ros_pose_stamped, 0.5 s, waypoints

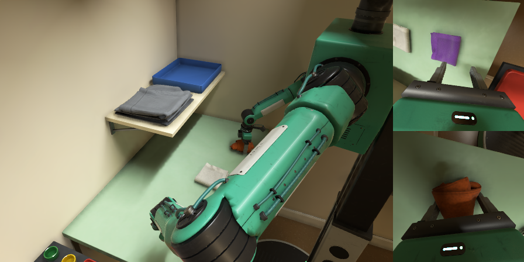R 446 -349 17, 0 1 -100, -52 85 0, 88. L 386 404 160, 7 -37 -93, -16 91 -38, 60. Base. Camera 63 836 953, 43 -71 -56, -85 -53 2
right_pose: {position: {x: 0.4463, y: -0.3494, z: 0.0171}, orientation: {x: -0.270, y: 0.963, z: 0.002, w: 0.001}}
right_gripper: {position: 0.0883}
left_pose: {position: {x: 0.3860, y: 0.4039, z: 0.1598}, orientation: {x: -0.087, y: 0.978, z: -0.191, w: 0.018}}
left_gripper: {position: 0.0597}
base: {forward: 0.0000, left: 0.0000, turn_left: 0.000}

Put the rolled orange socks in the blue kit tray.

right_pose: {position: {x: 0.4464, y: -0.3497, z: 0.0179}, orientation: {x: -0.270, y: 0.963, z: 0.002, w: 0.001}}
right_gripper: {position: 0.0803}
left_pose: {position: {x: 0.3859, y: 0.4040, z: 0.1598}, orientation: {x: -0.087, y: 0.978, z: -0.191, w: 0.018}}
